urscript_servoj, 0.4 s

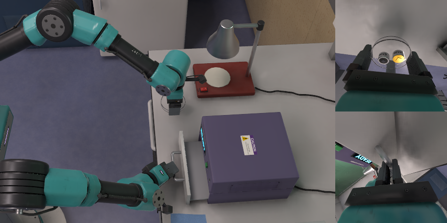R joints 2 49 89 100 29 -34, 750 -88 50, 66 63 -41, -50 -3 -86, 10. L joints -10 54 72 -23 60 26, 763 180 57, -1 1 -100, 6 -100 -1, 86. Camera 690 -750 1281, 4 59 -81, 100 -3 2
servoj([0.0289, 0.8602, 1.5545, 1.7440, 0.5032, -0.5983]) # right
rq_move(229) # right
servoj([-0.1703, 0.9457, 1.2480, -0.4044, 1.0542, 0.4503]) # left
rq_move(21) # left

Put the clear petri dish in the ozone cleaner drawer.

servoj([0.0630, 0.7890, 1.7631, 1.9164, 0.5604, -0.8292]) # right
rq_move(254) # right
servoj([-0.2292, 1.0033, 1.1644, -0.3888, 1.0943, 0.4895]) # left
rq_move(47) # left
